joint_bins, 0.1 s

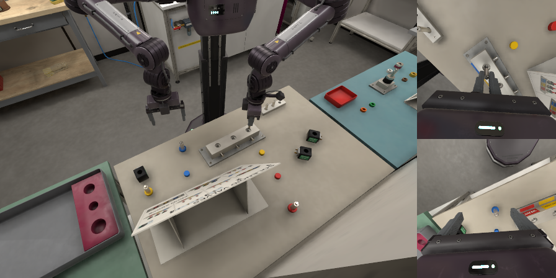R joints 112 57 -128 109 -68 5 139, 443 -292 1003, 0 0 -100, 0 100 0, 110. L joints 92 16 -110 87 -71 3 52, 484 42 961, 0 0 -100, 95 -33 0, 11. Torso joints 834. Base. Camera 1006 -223 1620, -58 9 -81, 18 98 -2

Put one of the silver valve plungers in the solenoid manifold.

128 128 128 128 128 128 128 255 127 128 128 128 128 128 128 0 128 128 128 128
